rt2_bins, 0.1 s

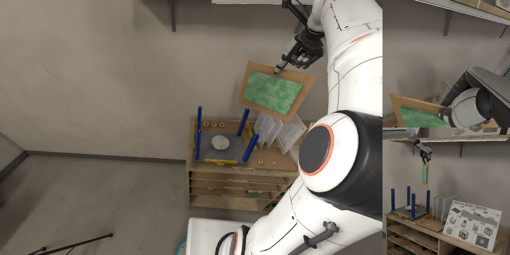R 669 -167 579, 27 23 -93, 67 -74 1, 0, tips 21 58 176, 24 77 179, 9 64 89, -14 61 79, -31 59 73. Base. Camera 23 163 821, 72 6 -69, 8 -100 0

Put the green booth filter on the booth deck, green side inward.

0 134 142 127 128 128 142 255 128 128 128 128 128 128 128 128 128 128 128 128 128 128 128 128 128 128
